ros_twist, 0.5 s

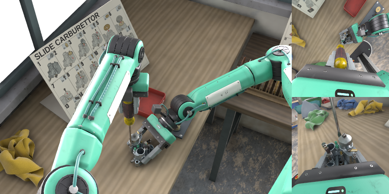R 561 -59 20, 26 85 -46, 96 -29 -1, 75. L 574 -42 254, -2 3 -100, -82 -57 0, 31. Base. Camera 139 433 1053, 40 -51 -76, -79 -61 -1

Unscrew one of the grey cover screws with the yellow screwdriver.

right_twist: {linear: {x: 0.000, y: 0.000, z: 0.000}, angular: {x: 0.00, y: 0.00, z: 0.00}}
right_gripper: {position: 0.065}
left_twist: {linear: {x: 0.002, y: 0.000, z: 0.015}, angular: {x: 0.00, y: 0.00, z: -0.08}}
left_gripper: {position: 0.000}
cmd_vel: {linear: {x: 0.000, y: 0.000}, angular: {z: 0.000}}
